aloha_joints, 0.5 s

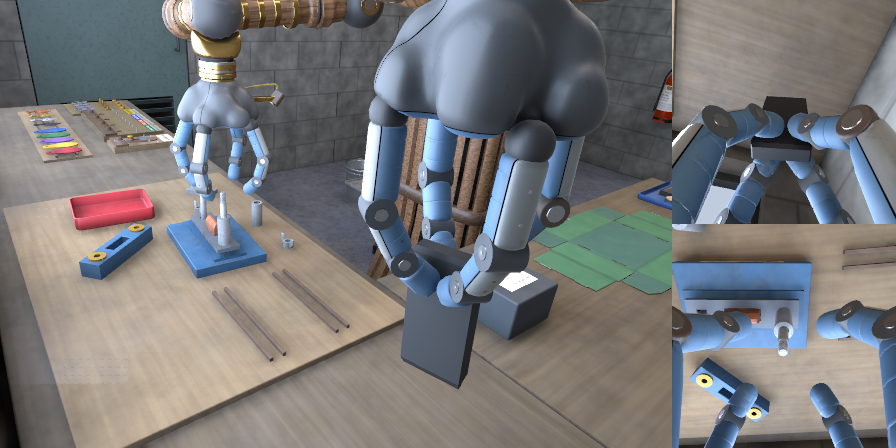R joints 12 84 -84 91 83 -96 37, 656 101 1039, 0 0 -100, 76 65 0, 82, tips 0 -51 179, 51 0 179, 0 51 179, -51 0 178. L joints 7 99 85 54 -94 -100 -91, 745 682 1192, 0 -1 -100, -88 47 0, 17, tips 0 19 178, 17 3 177, -4 -18 178, -19 -4 177. Torso joints 358. Base. Camera 990 857 1362, -56 -70 -44, -80 60 7
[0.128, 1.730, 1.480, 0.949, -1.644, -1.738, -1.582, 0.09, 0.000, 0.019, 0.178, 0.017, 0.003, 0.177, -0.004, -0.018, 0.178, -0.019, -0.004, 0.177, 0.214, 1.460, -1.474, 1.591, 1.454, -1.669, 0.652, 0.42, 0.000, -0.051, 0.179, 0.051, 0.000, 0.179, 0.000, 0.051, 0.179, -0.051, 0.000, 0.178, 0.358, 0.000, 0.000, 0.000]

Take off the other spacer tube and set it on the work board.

[0.128, 1.733, 1.479, 0.949, -1.646, -1.740, -1.582, 0.01, -0.003, 0.002, 0.168, 0.002, -0.011, 0.168, 0.011, 0.002, 0.166, -0.002, 0.011, 0.166, 0.220, 1.395, -1.544, 1.578, 1.387, -1.598, 0.640, 0.25, 0.000, -0.031, 0.179, 0.033, 0.000, 0.179, 0.000, 0.033, 0.179, -0.033, 0.000, 0.179, 0.357, 0.000, 0.000, 0.000]
